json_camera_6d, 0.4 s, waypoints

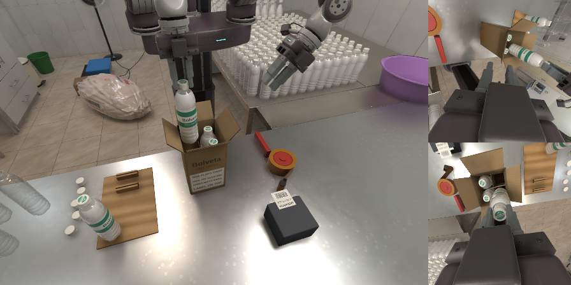R -85 -162 562, 5 80 60, -96 21 -19, 30. L 164 -176 605, -60 68 42, -75 -29 -59, 30. Base. Camera 690, -1 -71 -71
{"right": {"position": [-0.085, -0.162, 0.562], "rotation": [0.282, 0.564, -0.776, -0.958, 0.210, -0.195], "gripper": 0.030}, "left": {"position": [0.164, -0.176, 0.605], "rotation": [0.277, 0.674, -0.685, -0.750, -0.294, -0.593], "gripper": 0.030}, "base": [0.000, 0.000, 0.000]}

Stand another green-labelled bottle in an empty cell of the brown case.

{"right": {"position": [-0.085, -0.086, 0.640], "rotation": [0.282, 0.568, -0.774, -0.958, 0.209, -0.196], "gripper": 0.019}, "left": {"position": [0.164, -0.176, 0.605], "rotation": [0.277, 0.674, -0.685, -0.750, -0.294, -0.593], "gripper": 0.030}, "base": [0.000, 0.000, 0.000]}
